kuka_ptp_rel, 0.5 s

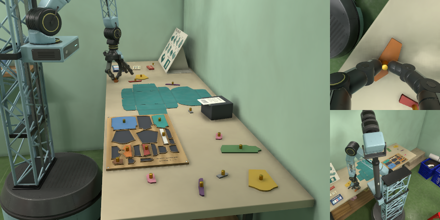R joints -49 41 0 132 -4 6 9, 360 345 20, 0 0 -100, 72 69 0, 8, tips 0 -17 176, 30 117 163, 0 14 177, -30 117 163. Torso joints 551. Base. Camera 649 -1738 582, 2 93 -36, 100 -2 0

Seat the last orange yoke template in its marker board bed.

PTP_REL {A1 1.99, A2 -3.43, A3 0.32, A4 2.24, A5 -0.61, A6 1.19, A7 -1.13}
GRIP(0.0)
SET_index({index_x 0.0, index_y -10.4, index_z 7.0})
SET_middle({middle_x 0.0, middle_y -1.1, middle_z -0.6})
SET_ring({ring_x 0.0, ring_y -9.3, ring_z 5.7})
